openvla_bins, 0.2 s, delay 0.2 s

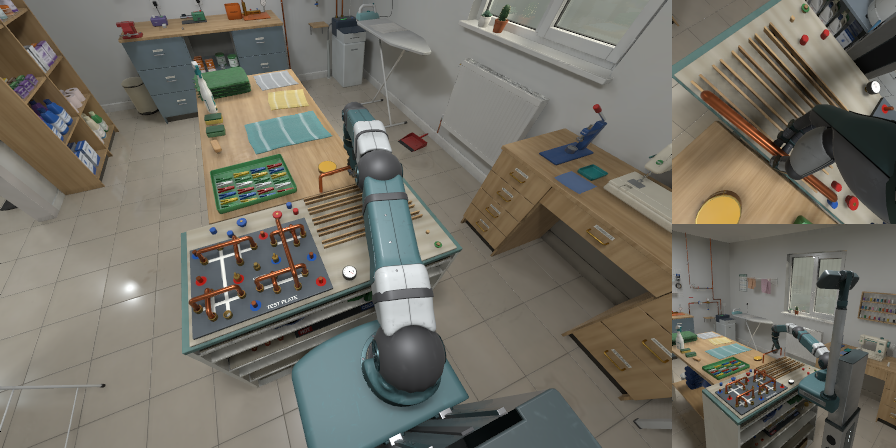R 58 -229 1006, -23 6 97, 31 95 1, 9, tips 15 36 123, 24 60 125, 6 60 125. Base. Head -21 51. Camera 792, 0 -62 -78

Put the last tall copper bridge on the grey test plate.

110 127 98 128 117 115 0 128 127 129 128 128 128 128 128 128 128 128 128 128 128
